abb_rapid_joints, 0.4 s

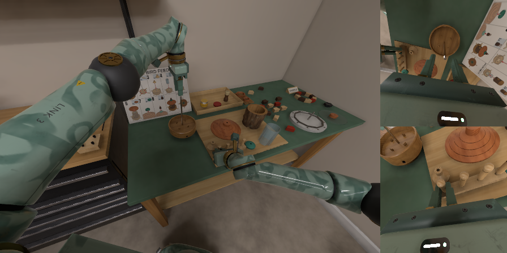R joints 65 33 -92 111 29 -71 -85, 519 -53 54, 71 29 -64, 38 -93 0, 12. L joints 108 0 -106 15 -112 118 97, 656 163 271, 0 0 -100, 85 53 0, 40. Torso joints 332. Base. Camera 149 15 552, 71 13 -70, 18 -98 0
T_ROB_R: MoveAbsJ [65.4,33.2,-92.3,110.7,28.8,-71.2,-84.9], vmax, fine, tool0;
T_ROB_R: g_MoveTo 11.9;
T_ROB_L: MoveAbsJ [107.6,-0.3,-105.8,15.5,-111.5,117.9,97.4], vmax, fine, tool0;
T_ROB_L: g_MoveTo 39.6;
Set_torso [332.5];
Set_base [0.0,0.0,0.0];

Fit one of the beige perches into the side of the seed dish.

T_ROB_R: MoveAbsJ [67.0,33.8,-91.5,112.9,32.0,-73.2,-85.1], vmax, fine, tool0;
T_ROB_R: g_MoveTo 0.2;
T_ROB_L: MoveAbsJ [107.7,0.1,-105.6,16.3,-111.5,117.8,97.9], vmax, fine, tool0;
